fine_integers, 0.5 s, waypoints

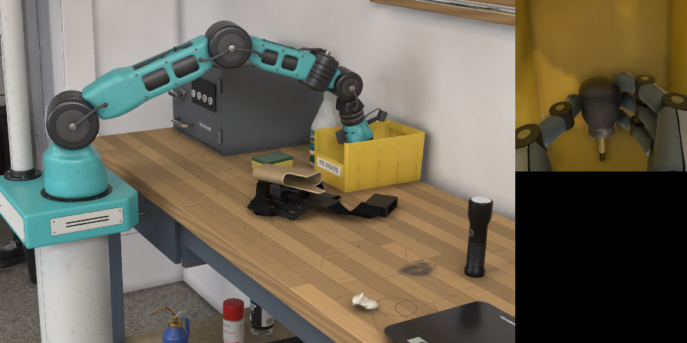R 707 -177 39, 32 0 -95, -2 -100 -1, 29, tips 0 -23 122, 19 19 123, 0 21 123, -19 16 123. Camera -537 -1848 667, 47 83 -30, 87 -49 1
70743,-17737,3877,-30945,254,-5059,2882,0,-2308,12151,1935,1853,12278,0,2054,12324,-1935,1596,12307

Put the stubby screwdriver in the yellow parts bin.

70788,-17757,2650,-30946,271,-5082,1393,0,-719,11657,1935,1132,12066,0,1089,12092,-1935,738,12004
